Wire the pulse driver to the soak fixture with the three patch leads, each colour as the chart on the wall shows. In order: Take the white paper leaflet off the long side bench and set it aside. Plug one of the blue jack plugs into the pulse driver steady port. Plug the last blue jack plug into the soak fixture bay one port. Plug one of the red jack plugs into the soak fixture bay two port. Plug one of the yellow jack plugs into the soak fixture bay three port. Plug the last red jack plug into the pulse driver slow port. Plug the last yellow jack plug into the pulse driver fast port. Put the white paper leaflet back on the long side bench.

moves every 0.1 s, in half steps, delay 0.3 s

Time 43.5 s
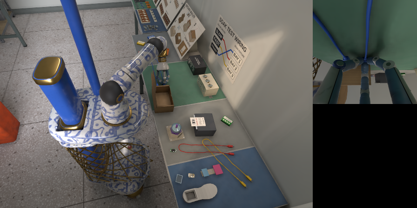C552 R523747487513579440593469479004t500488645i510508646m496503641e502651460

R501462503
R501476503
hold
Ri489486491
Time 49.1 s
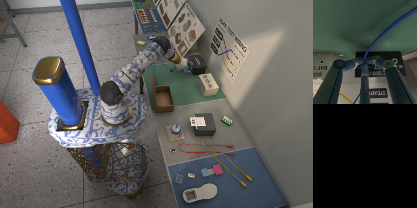C552 R572741518569570519511464593003t500487645i511506645m498501640e510641451

Rt501517490m503498498
Rt502517490i481484485
Rt502517490
Rt501513493i485488490m502499499
R505502499t500505498i495496497m501500500
R498502499t500499500i500501500m499500500
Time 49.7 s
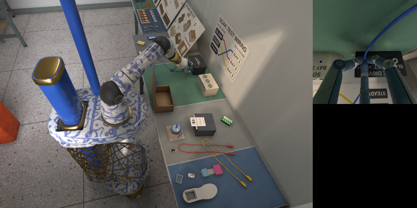C552 R572741519569570519511464593003t500486645i512505645m498500639e511642451

R498500499t500499500i501500500m499501500
R500500500t500498500i501500500m498501500
R498500499t500498500i502500500m497502501
R497500498
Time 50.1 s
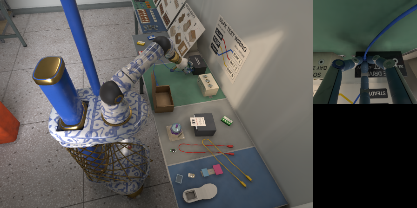C552 R572742519569570519511464593005t500485646i513506646m498500640e510641451

R490502497502500497500m499501500
R487504495501502494500t500501500
R487506495500504496500
R490508497t500499500i501501500m494503503
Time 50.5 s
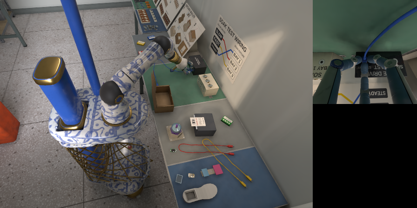C552 R572741518570569519511464593010t500483646i515507646m495502640e510641451

R497506498501502498500i501502500m493505504
Rm492505504
Rm494504503
Rm498501501
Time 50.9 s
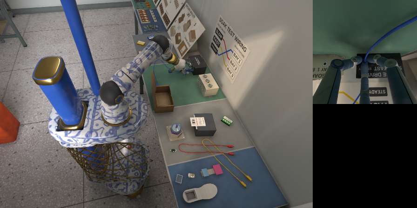C552 R569743518572567518511463592012t500483646i516507646m493503641e509641452

Rt500501501i498500501m498501503
Rt500503501i496499501m501500502
Rm502499501
Rt500505500i495497500m504498500
Rt500505500i495497500m504498500
